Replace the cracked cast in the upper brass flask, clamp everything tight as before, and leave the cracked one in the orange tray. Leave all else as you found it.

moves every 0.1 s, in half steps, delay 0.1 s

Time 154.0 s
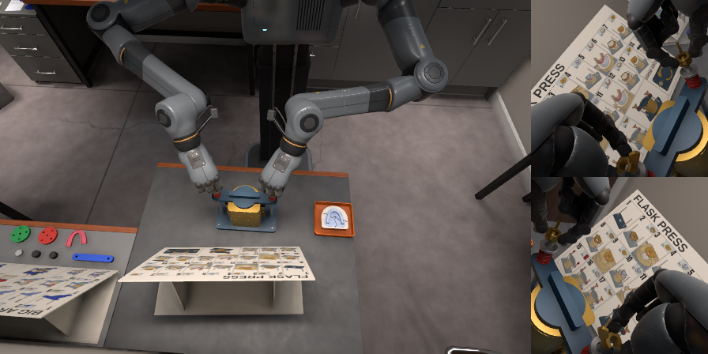C559 R464677349501600500545500411006t517529624i525559625m506545563r487542557e396621440 L504678348499600500555500583006t517471623i525441625m506456568r487459560e602635404

R501508501 L501510499
R501508501 L500508500
R500508500 L499508501
hold
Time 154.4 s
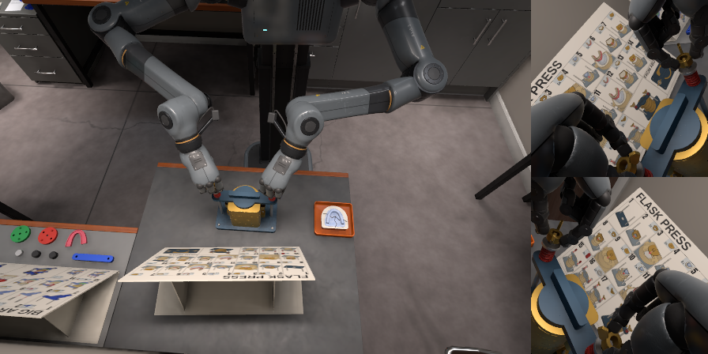C559 R464679349501600500545500411006t517529624i525559625m506545563r487542557e396622440 L505680348499600501555500583006t517471623i525441625m506456568r487459560e602635404

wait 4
Rt501504499i500495499 Lt500498500i500502500r500500501
R500500500t500499500i500499500 Lt500501500i500501500r500500501
Ri500501500 L500498500i500499500r500500499
Rt500498500i500501500 Lt500502500i500498500r500500499
Rt500498500i500502500 Lt500502500i500497500
Rt500497500i500503500 Lt500503500i500497500
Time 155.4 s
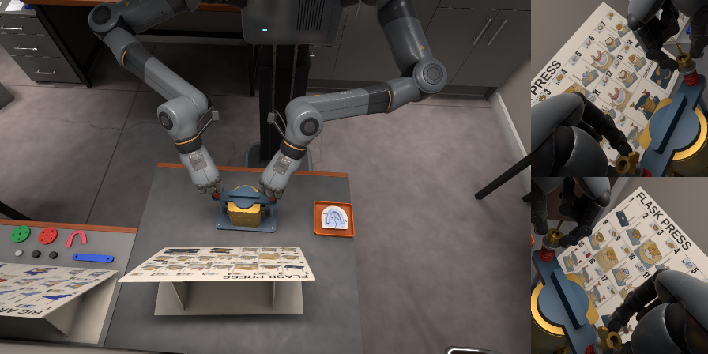C559 R464679349501600500545500411009t517527624i525561626m506545563r487542557e396622440 L504681348499600501555500583009t517473623i525439625m506456568r487459560e602636404

Rt500492500i501511499m500499504r500499504 L500500500t500509500i501489500m500500503r500501503
Rt500488500i501514499m500498507r500498506 Lt500514501i501485500m500500505r500501505
Rt500487500i501515500m500499508r500498507 Li501485500m500500505r500501505
Rt500493500m500500507r500499506 Lt500507500m500500504r500500504
